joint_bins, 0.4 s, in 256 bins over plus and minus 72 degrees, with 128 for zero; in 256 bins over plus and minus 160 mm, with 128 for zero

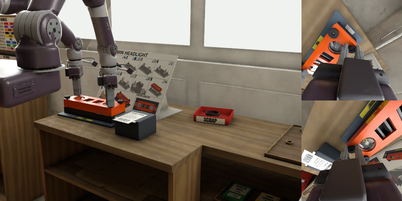R joints -2 36 37 85 0 22 -129, 454 -175 94, 1 0 -100, 76 66 1, 22. L joints -14 60 20 55 0 44 129, 563 65 93, 0 -1 -100, 90 43 0, 24. Torso joints 851. Base. Camera -676 -856 470, 88 39 -27, 40 -92 -1

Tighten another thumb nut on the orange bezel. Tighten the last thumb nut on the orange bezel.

128 128 128 128 129 128 218 0 128 127 129 129 129 127 36 1 128 128 128 128
